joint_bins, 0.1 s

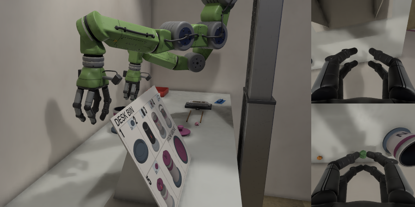R joints -30 12 11 88 129 129 72, 492 17 122, 14 -1 -99, 0 100 -1, 14, tips 18 -14 146, 18 15 147, -18 6 143, -18 -6 143. L joints 52 15 62 23 141 122 -16, 416 610 211, 6 -1 -100, 21 98 1, 26, tips 19 21 146, 18 -21 147, -18 -21 147, -18 21 146. Torso joints 842. Base. Camera 61 1347 465, 21 -94 -26, -97 -22 2

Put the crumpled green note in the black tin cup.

120 136 127 121 126 130 135 0 128 128 128 128 128 128 128 128 128 128 128 128 128 128 128 128 128 128 128 53 128 128 128 128 128 128 128 128 128 128 128 128 128 128 128 128
